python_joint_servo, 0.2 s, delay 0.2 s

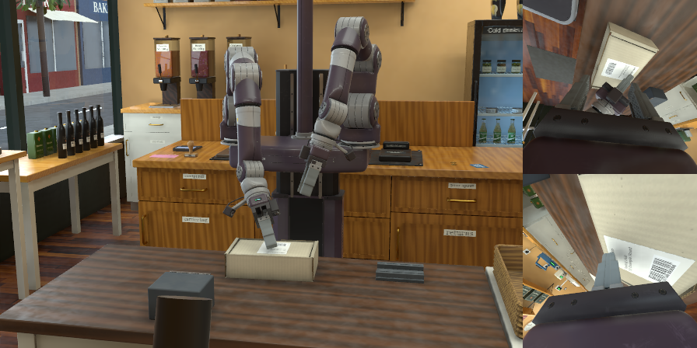R joints -19 20 73 70 -20 -29 -60, 495 1 88, 59 38 -72, -76 -4 -65, 0. L joints -10 -15 64 100 46 21 -108, 378 72 207, 22 -31 -93, 96 25 15, 70. Torso joints 791. Base. Camera 2122 349 593, -96 -22 -19, -22 98 -1
right.servo_j([-0.335, 0.354, 1.275, 1.226, -0.354, -0.499, -1.044])
right.gripper.move(0.000)
left.servo_j([-0.181, -0.268, 1.117, 1.737, 0.799, 0.373, -1.889])
left.gripper.move(0.070)
torso.move(0.791)
base.move(0.000, 0.000, 0.000)

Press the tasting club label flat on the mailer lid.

right.servo_j([-0.323, 0.432, 1.248, 1.165, -0.375, -0.490, -1.031])
left.servo_j([-0.180, -0.263, 1.117, 1.733, 0.798, 0.375, -1.889])
